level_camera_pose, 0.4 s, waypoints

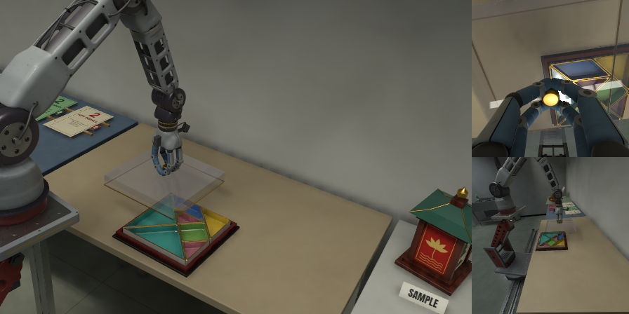R -141 881 1387, 0 100 0, 78 0 -63, 0, tips 19 -3 145, 18 6 146, -18 4 146, -18 -5 145. Base. Camera 1027, 5 51 86, 100 -9 0
R465720597500600500578500437000t500500500i500500500m500500500r500500500 B500500500

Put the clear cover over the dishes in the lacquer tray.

R477729564500600501576500435000t499526483i500462472m500463472r500536473
